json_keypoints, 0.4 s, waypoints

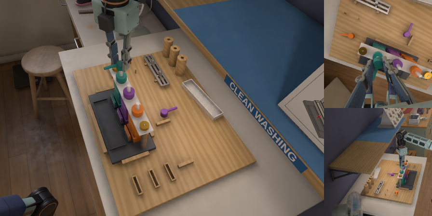R 559 47 209, 0 0 -100, 30 -95 0, 24. Base. Camera 250 -398 671, 48 41 -78, 72 -69 8
{"arm": {"points": [558.5, 46.6, 329.0, 552.2, 67.7, 209.0, 565.6, 25.6, 209.1]}, "base": [0.0, 0.0, 0.000]}

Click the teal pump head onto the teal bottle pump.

{"arm": {"points": [557.6, 47.8, 318.6, 554.8, 64.8, 198.5, 563.2, 30.1, 198.7]}}
